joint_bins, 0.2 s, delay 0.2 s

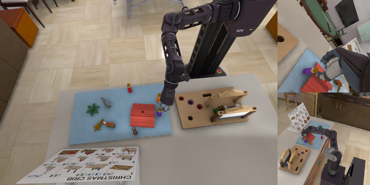R joints 113 76 -120 80 73 -51 16, 520 -520 879, -4 -25 -97, 99 -16 0, 29, tips 13 18 104, 20 60 105, 6 60 105, -8 34 55, -18 33 50. Torso joints 542. Base. Camera 834 -623 1597, -48 -3 -87, 6 100 -7

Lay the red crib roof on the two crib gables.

129 128 128 129 127 127 129 92 128 128 128 128 128 128 128 128 128 128 128 128 128 128 128 128 129 95 128
